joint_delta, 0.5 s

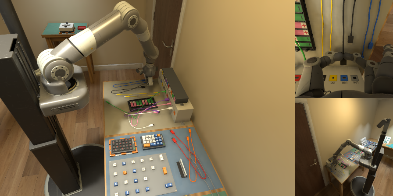R joints -14 61 13 85 -25 38 -60, 628 257 867, 2 7 -100, 14 99 7, 0, tips 0 -13 157, 30 118 162, 0 9 160, -30 119 162. Torso joints 900. Base. Camera 149 -727 1716, 33 66 -68, 92 -39 7

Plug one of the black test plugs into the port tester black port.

R551425507590509490490501t500503499i500500500m500495497r500500500 B500500500
